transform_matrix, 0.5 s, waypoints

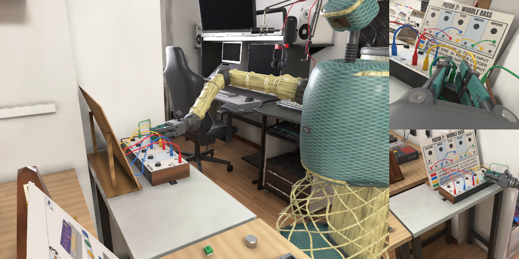R 836 -110 82, 78 63 0, 63 -78 0, 19. Base. Camera 846 1029 471, -15 -94 -31, -99 16 -1
matrix: 0.000 0.632 0.775 0.836 0.002 -0.775 0.632 -0.110 1.000 0.001 -0.001 0.082; gripper: 0.019
base: 0.000 0.000 0.000

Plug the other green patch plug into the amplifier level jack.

matrix: 0.000 0.631 0.775 0.797 0.002 -0.775 0.631 -0.131 1.000 0.001 -0.001 0.103; gripper: 0.048
